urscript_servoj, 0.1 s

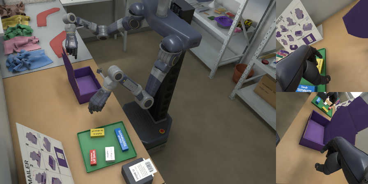R joints 41 59 -40 78 76 -105 -55, 516 -229 132, 0 0 -100, 24 97 0, 22, tips 15 21 125, 15 72 125, 6 43 74, -10 40 66, -21 39 59. L joints 19 38 -19 104 1 -105 19, 534 256 117, 0 0 -100, -95 -31 0, 41, tips 15 -9 124, 15 -85 125, 6 -44 74, -10 -40 66, -21 -39 60. Torso joints 533. Base. Camera 771 1018 1087, -37 -59 -72, -89 45 10
servoj([0.7186, 1.0300, -0.6895, 1.3625, 1.3271, -1.8256, -0.9555]) # right
rq_move(198) # right
set_thumb([0.015, 0.021, 0.125]) # right
set_index([0.015, 0.072, 0.125]) # right
set_middle([0.006, 0.043, 0.074]) # right
set_ring([-0.010, 0.040, 0.066]) # right
set_little([-0.021, 0.039, 0.059]) # right
servoj([0.3365, 0.6713, -0.3350, 1.8065, 0.0209, -1.8251, 0.3276]) # left
rq_move(147) # left
set_thumb([0.015, -0.009, 0.124]) # left
set_index([0.015, -0.085, 0.125]) # left
set_middle([0.006, -0.044, 0.074]) # left
set_ring([-0.010, -0.040, 0.066]) # left
set_little([-0.021, -0.039, 0.060]) # left
set_torso([0.533])
set_base([0.000, 0.000, 0.0000])

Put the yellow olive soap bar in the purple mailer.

set_thumb([0.016, 0.021, 0.125]) # right
set_middle([0.006, 0.044, 0.075]) # right
servoj([0.3038, 0.7050, -0.3271, 1.7215, -0.1518, -1.8542, 0.5314]) # left
rq_move(148) # left
set_index([0.014, -0.085, 0.125]) # left
set_base([0.000, 0.000, 0.0001])
